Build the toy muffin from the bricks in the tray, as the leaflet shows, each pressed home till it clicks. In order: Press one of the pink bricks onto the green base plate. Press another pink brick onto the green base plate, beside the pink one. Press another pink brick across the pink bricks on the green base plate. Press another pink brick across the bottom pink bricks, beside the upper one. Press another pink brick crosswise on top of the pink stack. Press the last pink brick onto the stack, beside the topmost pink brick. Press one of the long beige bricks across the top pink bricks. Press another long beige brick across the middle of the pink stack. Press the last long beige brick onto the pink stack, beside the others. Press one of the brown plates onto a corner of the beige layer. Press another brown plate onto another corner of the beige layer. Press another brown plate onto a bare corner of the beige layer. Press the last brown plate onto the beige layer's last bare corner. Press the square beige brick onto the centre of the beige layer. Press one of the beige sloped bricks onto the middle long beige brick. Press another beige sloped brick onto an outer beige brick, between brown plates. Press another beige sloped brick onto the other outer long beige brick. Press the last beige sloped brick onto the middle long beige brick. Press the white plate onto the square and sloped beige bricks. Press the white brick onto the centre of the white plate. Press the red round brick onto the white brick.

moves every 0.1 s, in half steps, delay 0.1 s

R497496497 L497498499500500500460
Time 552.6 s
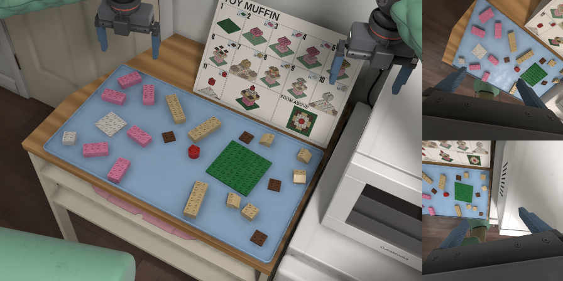C553 R581670415500600500598500483110e614630294 L462699465500600500598500483110e343663426

R497492497500502500500 L498518501500500500460
R497484497500504500500 L499550504500498500460
R496466495500508500500 L501578515499496498460
R495448493500512500500 L502590525500494500460e507540521
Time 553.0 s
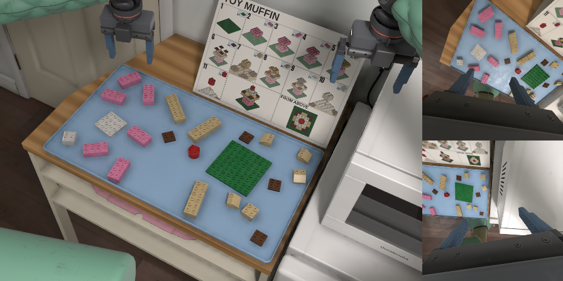C553 R581668415500600500598500481110e613629293 L462706466500600500599500484068e343665427

R496424489502518499500 L504602535500492500471e515544524
R495408485502524499500 L507602544502490499500e518552528
R493388481499528498500 L506610553502486499500e524558532
R493376481499532498500e451452511 L508608559500484500500e530556532
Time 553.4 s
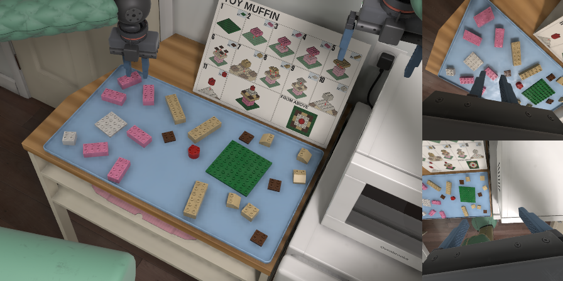C553 R581648412500600500593500464110e605621291 L464731476500600500600500492030e345677433

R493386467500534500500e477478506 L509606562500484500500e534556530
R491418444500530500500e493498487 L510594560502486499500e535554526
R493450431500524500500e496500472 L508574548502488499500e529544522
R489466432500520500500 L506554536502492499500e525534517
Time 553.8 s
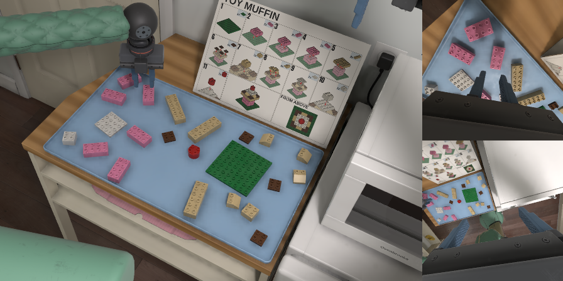C553 R579631405500600500584500446110e602618288 L466751488500600499600500501030e350685437

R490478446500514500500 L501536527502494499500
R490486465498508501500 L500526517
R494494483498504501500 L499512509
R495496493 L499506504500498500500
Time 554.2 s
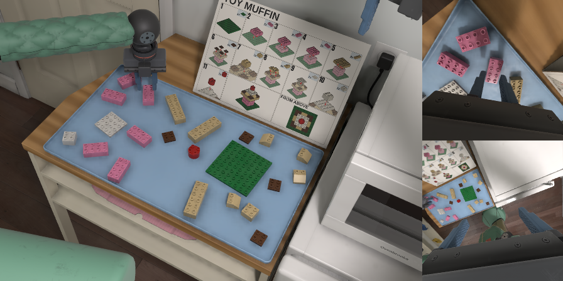C553 R578627395500600500579500438110e601618279 L467758493500600500600500505030e353690439

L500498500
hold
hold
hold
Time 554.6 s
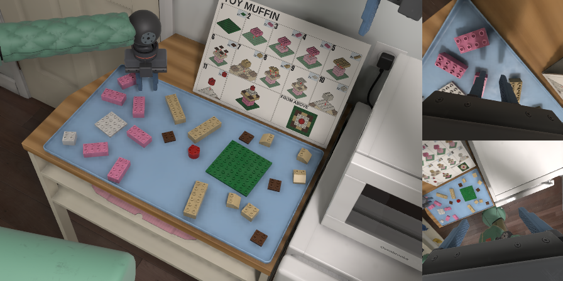C553 R578627394500600500578500438110e601618278 L467759493500600500600501506030e353690439

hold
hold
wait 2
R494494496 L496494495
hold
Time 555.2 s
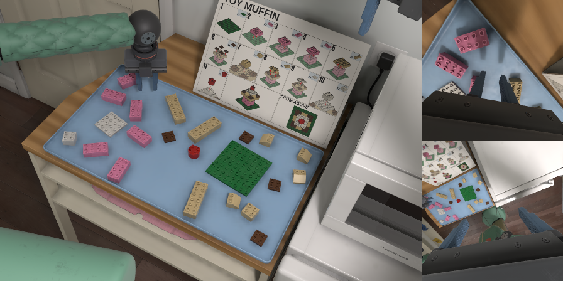C553 R578627395500600500578500438110e601618278 L467759493500600500600500506030e353690439

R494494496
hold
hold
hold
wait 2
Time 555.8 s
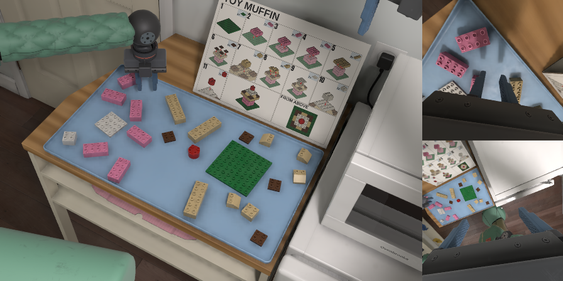C553 R578627394500600500578500438110e601618278 L467759493500600500600500506030e353690439

L495496493501500497500
L493496487
L488498479
L483498470500502500500
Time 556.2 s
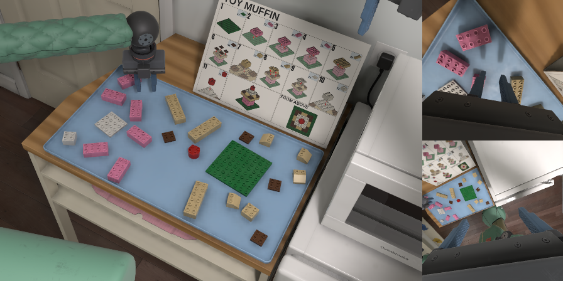C553 R578627394500600500578500438110e601618278 L466759490501600500600499506030e350690438

L477498459
L477496453500502500500e473498490
L478496457500502500500e478496491
L481496464e483500493
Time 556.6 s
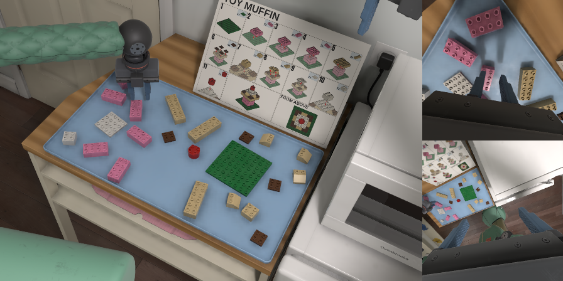C553 R577627394500600500578500438110e601618278 L462759483500600501600500504030e345690436

L487500475500502500500e490504497
L492500484
L495498491
L496498495
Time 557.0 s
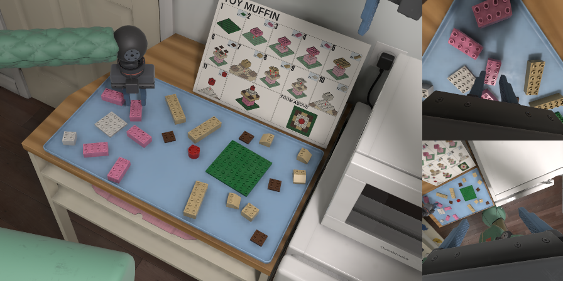C553 R578627394500600500578500438110e601618278 L460759478500600501600500503030e342689435

hold
hold
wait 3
L497504499
L497510499498500501500
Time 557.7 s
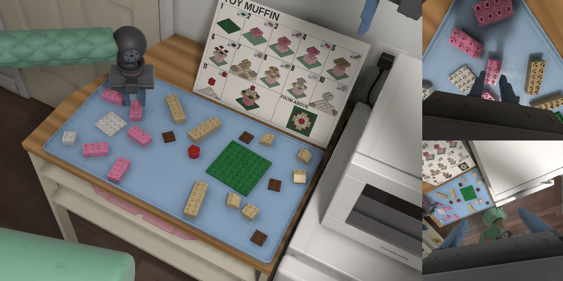C553 R578627394500600500578500438110e601618278 L460759478500600501600500503030e341689435

L497514499
L497512499
L497508499
L497504497
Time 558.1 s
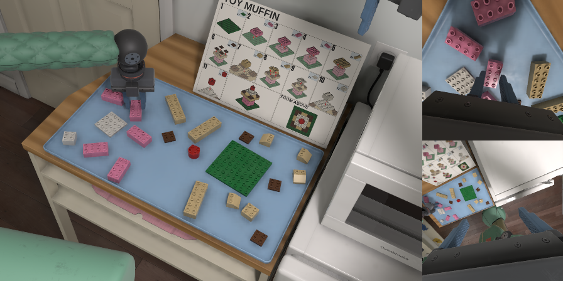C553 R578627394500600500578500438110e601618278 L460762478500600500600500503030e342691435

hold
hold
L499498498499500498482
hold
hold
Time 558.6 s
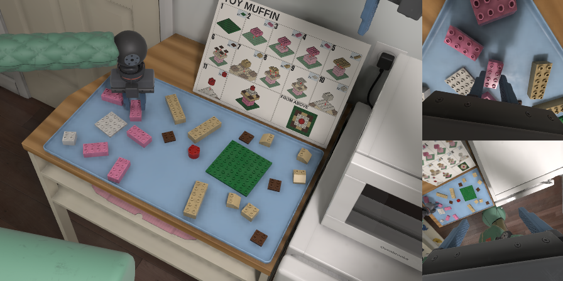C553 R578627394500600500578500438110e601618278 L460763478500600500600500503030e341691435

hold
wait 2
L504486494500502500500
L515474488500504500500
L529458479502508499500
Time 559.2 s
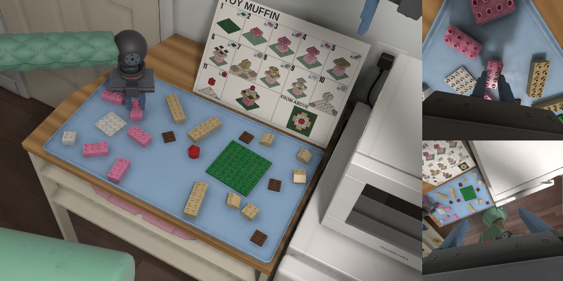C553 R578627394500600500578500438110e601618278 L461761477501600499600499502024e342691435

L544450470502514499500e539478509
L561462457500518500500e554480515
L579478447500522500500e571490522
L589492441500526500500e581498525
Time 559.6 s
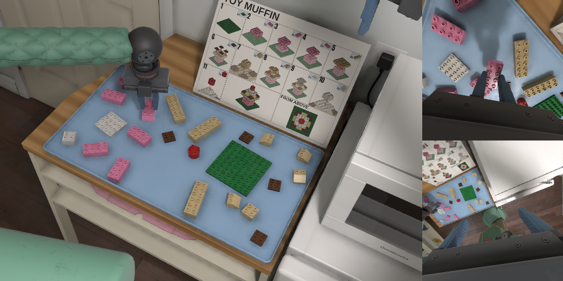C553 R578627394500600500578500438110e601618278 L472754470500600500600500491024e349686437

L598496436500528500500e591500525
L604496429499530498500e599500522
L606498427499530498500e605504520
L606496429499530498500e606506518
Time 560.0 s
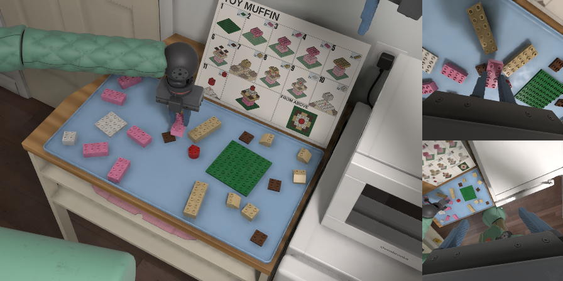C553 R578627394500600500578500438110e601618278 L494753456500600500596500470024e366684441

L605496431500530500500e606506513
L594502437500528500500e601510509
L581508442499524498500e591514506
L566512453499518498500
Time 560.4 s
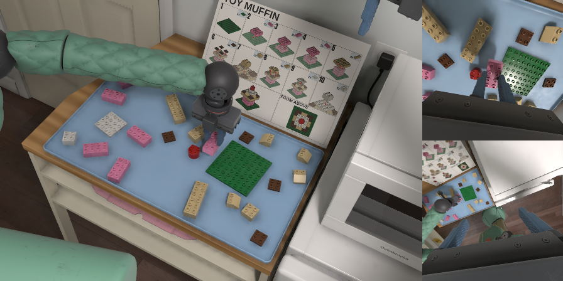C553 R578627394500600500578500438110e601618279 L516754442500600499587500451024e388684444

L553518462501516497500
L534518475501510497500
L520512484500506500500
L507504491
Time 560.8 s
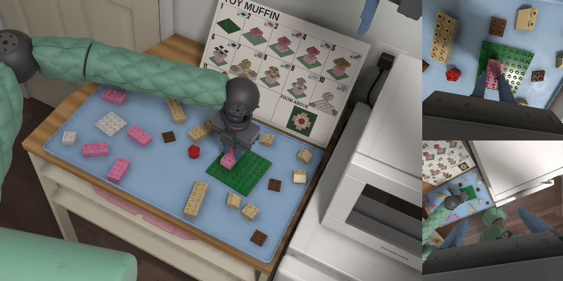C553 R578627394500600500578500438110e601618279 L526758436501600500582499443024e400687444

hold
hold
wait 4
L501502497
L504506499502500499500
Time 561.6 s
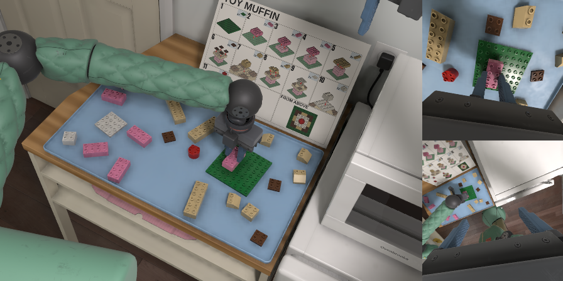C553 R578627394500600500578500438110e601618278 L527758435500600499582500442024e402687444

L502508499
L499506498
L497510499
L497516499
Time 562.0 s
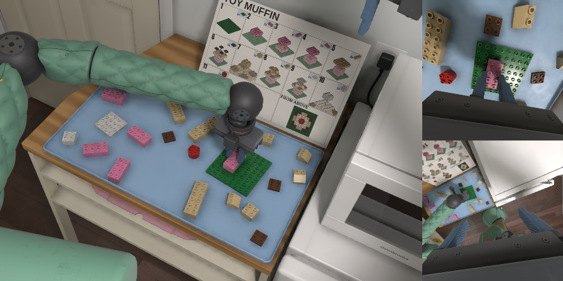C553 R578627394500600500578500438110e601618279 L528760435500600500582500442024e402688445

L497524499
L497532499e511518502
L497528499
L497524499
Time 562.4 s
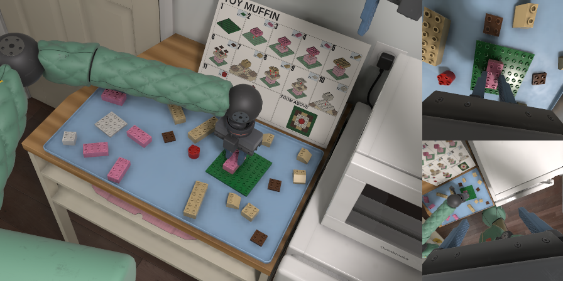C553 R577627394500600500578500438110e601618279 L527762435501600500582500442025e403689445

L497512499
L497500499
L497496499
hold
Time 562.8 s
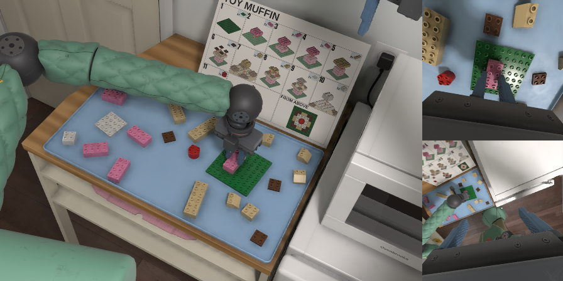C553 R578627394500600500578500438110e601618279 L527762435500600500582500442024e403689445

hold
hold
hold
L499496498500500500510
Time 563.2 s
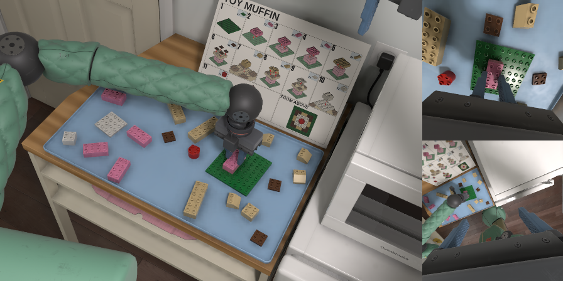C553 R578627394500600500578500438110e601618279 L527762435500600500582500442024e403688445

R497498499 L499496498500500500507
hold
hold
L497498499
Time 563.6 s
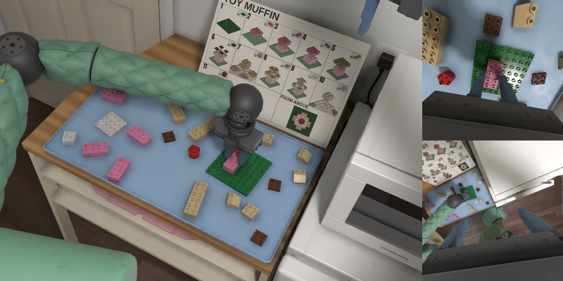C553 R578627394500600500578500438110e601618279 L528761435500600500582500442031e403688445

L497498499
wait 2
L497486499
L497478499500500500532
L490476501
